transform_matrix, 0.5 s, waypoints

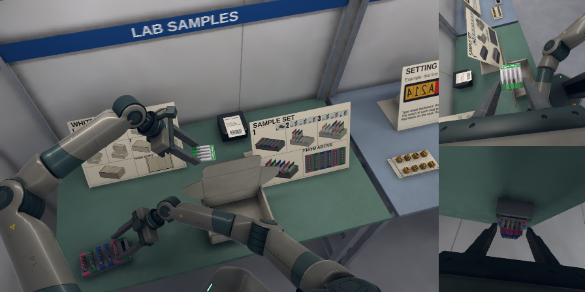R 528 304 67, -13 82 -55, -99 -16 0, 74. L 619 -24 423, -6 -57 -82, -99 11 0, 56. Base. Camera 13 33 1292, 57 -13 -81, -24 -97 -2
right matrix: 0.087 -0.988 -0.128 0.528 -0.545 -0.155 0.824 0.304 -0.834 -0.002 -0.552 0.067; gripper: 0.074
left matrix: -0.086 -0.994 -0.064 0.619 -0.812 0.108 -0.574 -0.024 0.577 0.003 -0.817 0.423; gripper: 0.056
base: 0.000 0.000 0.000

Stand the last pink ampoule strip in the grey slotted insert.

right matrix: 0.092 -0.988 -0.128 0.507 -0.544 -0.157 0.824 0.207 -0.834 -0.006 -0.552 0.107
left matrix: 0.041 -0.964 -0.264 0.578 -0.979 0.015 -0.204 0.072 0.201 0.267 -0.943 0.327; gripper: 0.050
